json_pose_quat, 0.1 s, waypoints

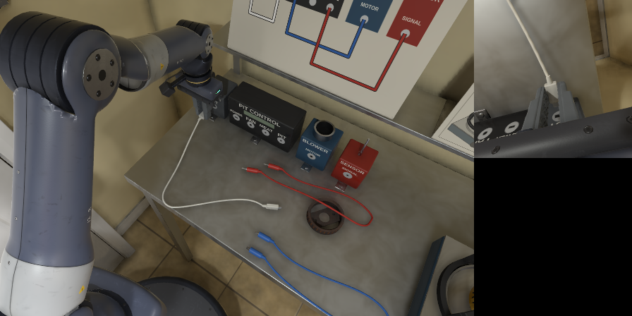R 612 -17 50, -1 0 -100, 28 96 0, 16. Base. Camera 126 -274 671, 51 17 -84, 31 -95 -1
{"arm": {"position": [0.612, -0.017, 0.050], "rotation": [0.004, -0.140, -0.990, 0.000], "gripper": 0.016}, "base": [0.000, 0.000, 0.000]}

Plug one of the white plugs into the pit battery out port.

{"arm": {"position": [0.611, -0.018, 0.050], "rotation": [0.002, -0.142, -0.990, 0.000], "gripper": 0.009}}
